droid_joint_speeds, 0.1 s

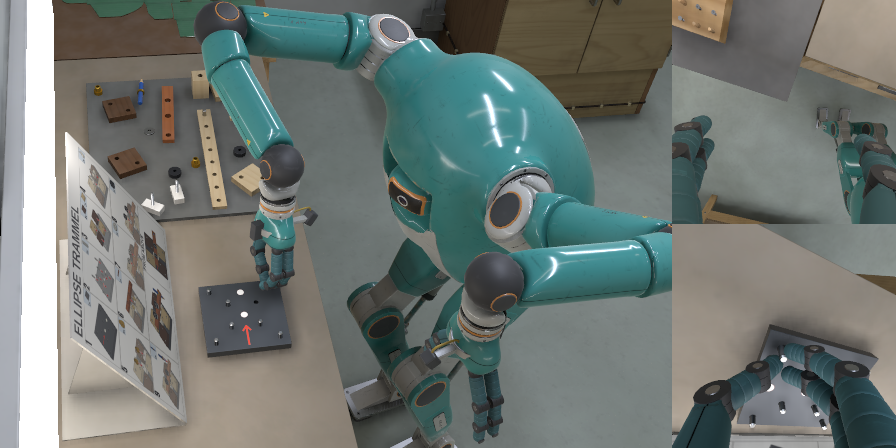R joints 128 45 -91 114 90 -64 0, 442 37 39, 15 19 -97, -15 98 17, 0, tips 0 -9 146, 12 8 147, -12 4 145. L joints 68 132 -30 106 -53 95 -78, 353 463 238, 0 0 -100, 0 -100 0, 126, tips 0 75 145, 12 -74 147, -12 -74 147. Torso joints 376. Base. Camera 929 986 1339, -37 -57 -73, -89 46 9

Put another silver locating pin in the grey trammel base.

[0.00, 0.00, 0.00, 0.00, 0.00, 0.00, 0.00, 1.00, 0.000, 0.000, 0.000, 0.000, 0.000, 0.000, 0.000, 0.000, 0.000, 0.00, 0.00, 0.00, 0.00, 0.00, 0.00, 0.00, 0.00, 0.000, 0.000, 0.000, 0.000, 0.000, 0.000, 0.000, 0.000, 0.000, 0.000, 0.000, 0.000, 0.00]
